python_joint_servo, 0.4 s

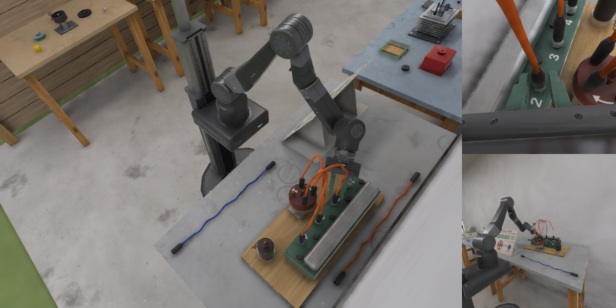R joints -10 49 90 -70 50 126, 670 -76 1014, 34 -66 -66, -89 -46 0, 27. Torso joints 530. Base. Camera 873 -585 1976, -50 32 -80, 68 72 -14
arm.servo_j([-0.176, 0.861, 1.572, -1.219, 0.864, 2.191])
arm.gripper.move(0.027)
torso.move(0.530)
base.move(0.000, 0.000, 0.000)

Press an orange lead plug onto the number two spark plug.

arm.servo_j([-0.195, 0.739, 1.669, -1.168, 0.862, 2.016])
arm.gripper.move(0.035)
